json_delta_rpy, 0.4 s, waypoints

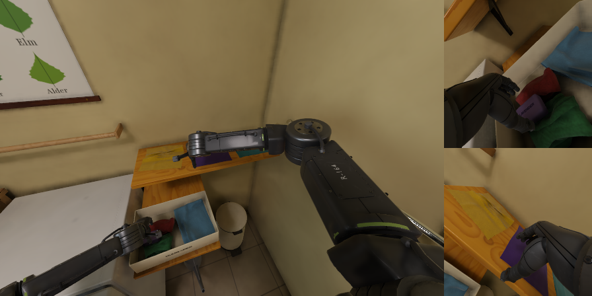R 648 -78 337, 21 0 -98, 98 3 21, 70, tips 13 -2 104, 18 80 107, 3 81 105, -11 81 102, -23 81 89. L 532 155 84, 3 0 -100, -100 0 -3, 64, tips 13 -1 105, 18 -77 106, 3 -78 106, -10 -78 102, -23 -79 90. Base. Head -20 35. Camera 137 -30 750, 76 -28 -58, -34 -94 0

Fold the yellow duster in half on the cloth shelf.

{"right": {"position": {"x": 1.5, "y": 2.7, "z": -0.5}, "rotation": {"roll": -0.1, "pitch": 0.6, "yaw": 0.5}, "grip": 0.87, "thumb": {"thumb_x": 0.0, "thumb_y": 0.9, "thumb_z": 0.0}, "index": {"index_x": -0.5, "index_y": 3.3, "index_z": -1.5}, "middle": {"middle_x": 0.0, "middle_y": -0.9, "middle_z": 0.0}, "ring": {"ring_x": 0.0, "ring_y": -1.1, "ring_z": 0.0}, "little": {"little_x": 0.0, "little_y": -0.1, "little_z": 0.1}}, "left": {"position": {"x": -9.1, "y": 3.6, "z": 78.7}, "rotation": {"roll": 0.1, "pitch": -5.8, "yaw": -5.5}, "grip": 0.80, "thumb": {"thumb_x": 0.1, "thumb_y": 0.1, "thumb_z": 0.0}, "index": {"index_x": 0.5, "index_y": -0.6, "index_z": 0.5}, "middle": {"middle_x": 0.0, "middle_y": -0.5, "middle_z": 0.0}, "ring": {"ring_x": 0.0, "ring_y": -0.2, "ring_z": 0.0}, "little": {"little_x": 0.1, "little_y": 0.1, "little_z": 0.9}}, "base": {"forward": -0.1, "left": 0.0, "turn_left": 0.0}}
